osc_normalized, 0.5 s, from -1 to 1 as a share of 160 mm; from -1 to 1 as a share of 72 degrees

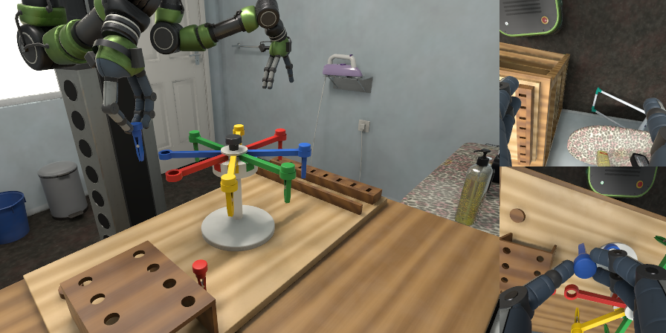R 343 -287 286, 0 3 -100, -13 99 3, 16, tips 0 -16 145, 12 16 147, -12 17 146. L 329 382 260, 0 0 -100, 17 99 0, 126, tips 0 75 145, 12 -74 147, -12 -74 147. Base. Camera 836 -679 449, -48 78 -41, 86 51 -3

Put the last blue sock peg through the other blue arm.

[0.061, 0.184, -0.053, 0.000, 0.000, 0.105, 0.99, 0.000, 0.000, 0.000, 0.000, 0.000, 0.000, 0.000, 0.000, 0.000, 0.000, 0.000, 0.000, 0.000, 0.000, 0.000, -1.00, 0.000, 0.000, 0.000, 0.000, 0.000, 0.000, 0.000, 0.000, 0.000, 0.000, 0.000, 0.000]
